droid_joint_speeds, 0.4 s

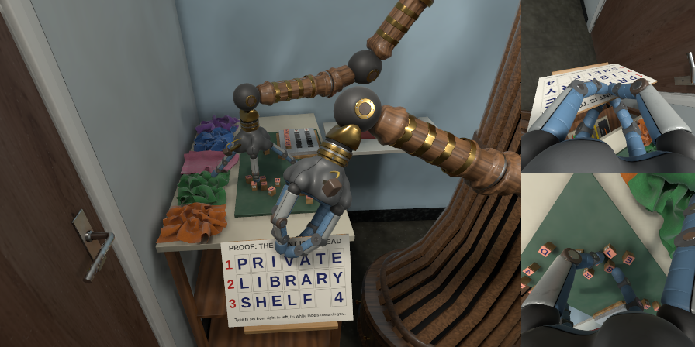R joints 14 28 -42 72 18 -94 110, 695 -107 854, -1 -2 -100, 11 -99 1, 28, tips 0 -23 179, 146 0 158, 0 24 179, -146 0 157. L joints -49 -11 49 125 -19 -88 -141, 588 403 1027, 48 43 -76, 58 49 65, 4, tips 0 12 176, 11 0 175, 0 -12 176, -11 -1 176. Torso joints 557. Base. Camera 575 835 1484, 9 -83 -55, -100 -6 -8

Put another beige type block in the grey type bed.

[-0.05, 0.02, 0.02, -0.05, 0.01, 0.05, 0.10, 0.86, 0.000, 0.000, 0.000, 0.000, 0.000, 0.000, 0.000, 0.000, 0.000, 0.000, 0.000, 0.000, 0.00, 0.00, 0.00, 0.00, 0.00, 0.00, 0.00, 1.00, 0.000, 0.000, 0.000, 0.000, 0.000, 0.000, 0.000, 0.000, 0.000, 0.000, 0.000, 0.000, 0.000, 0.000, 0.000, 0.000]
